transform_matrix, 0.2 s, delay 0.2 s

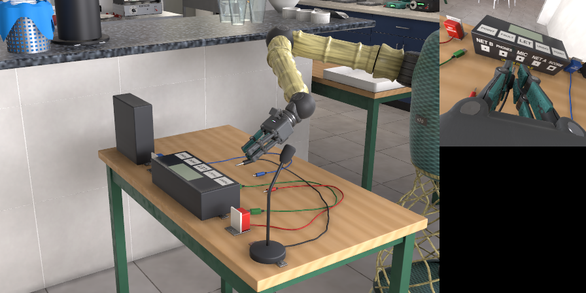R 803 -27 111, 84 20 -51, 23 -97 0, 14. Base. Camera 1418 1517 731, -30 -89 -34, -95 32 -1
matrix: 0.500 0.230 0.835 0.803 0.114 -0.973 0.199 -0.027 0.859 -0.005 -0.513 0.111; gripper: 0.014
base: 0.000 0.000 0.000

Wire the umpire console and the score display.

matrix: 0.393 0.223 0.892 0.839 0.094 -0.975 0.203 -0.043 0.915 0.004 -0.404 0.073; gripper: 0.000
